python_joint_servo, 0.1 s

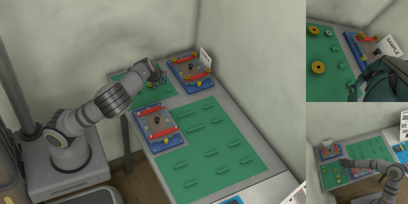R joints 43 43 76 118 -83 31 52, 472 191 861, 1 0 -100, 86 51 1, 5, tips 15 26 90, 15 51 92, 5 37 55. Torso joints 475. Base. Camera 89 -765 1923, 23 62 -75, 94 -35 0
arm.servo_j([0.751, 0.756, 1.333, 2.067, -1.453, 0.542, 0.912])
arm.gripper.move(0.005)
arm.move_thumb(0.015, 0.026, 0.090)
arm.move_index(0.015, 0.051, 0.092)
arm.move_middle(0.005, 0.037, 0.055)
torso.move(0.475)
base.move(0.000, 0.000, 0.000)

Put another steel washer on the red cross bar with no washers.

arm.servo_j([1.017, 0.708, 1.419, 2.173, -1.411, 0.504, 0.862])
arm.gripper.move(0.000)
arm.move_thumb(0.015, 0.029, 0.089)
arm.move_index(0.016, 0.048, 0.090)
